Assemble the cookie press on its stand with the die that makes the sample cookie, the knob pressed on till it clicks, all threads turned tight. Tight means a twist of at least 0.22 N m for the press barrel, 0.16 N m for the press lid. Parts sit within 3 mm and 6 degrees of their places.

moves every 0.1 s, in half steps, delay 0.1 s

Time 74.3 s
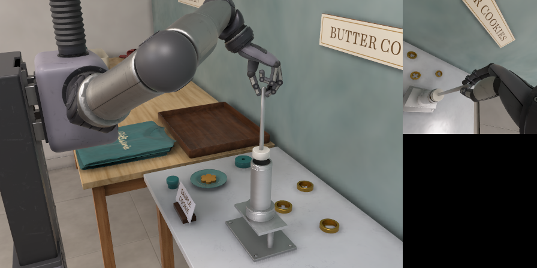C524 R529574471500600500599500490005t513530604i520547605m505548604r491535551e483538401

R500508500
R500508500
R500508500
R500508500
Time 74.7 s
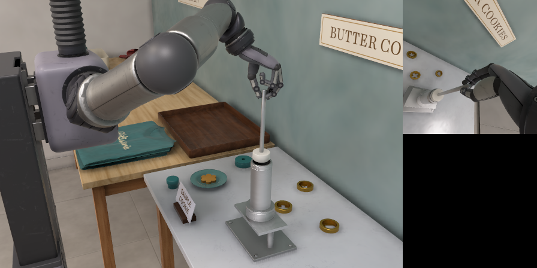C524 R529575471500600500599500490005t513530604i520547605m505548604r491535551e483538401

R498510500500498500500
R498512500
R499512502
R499508502500500500500
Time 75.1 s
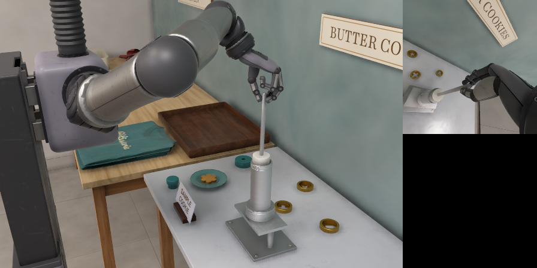C524 R529577470500600500600500491005t513530604i520547605m505548604r491535551e483540400

hold
hold
hold
R499518502
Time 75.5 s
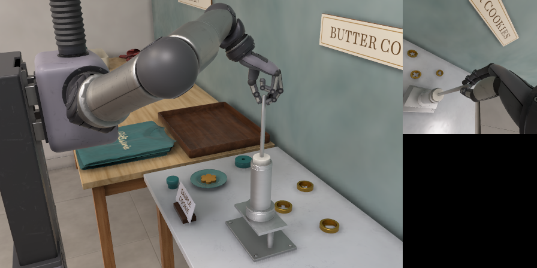C524 R529578471500600500600500491005t513530604i520547605m505548604r491535551e483540400

R499538502
R497570503
R497592503
R497606503
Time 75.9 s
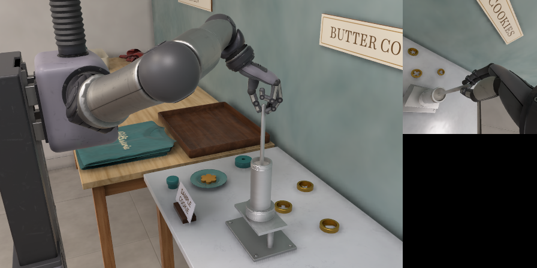C524 R529587471500600500600500491005t513530604i520547605m505548604r491535551e484542400

R496606501
R498592500
R499574502
R499552502
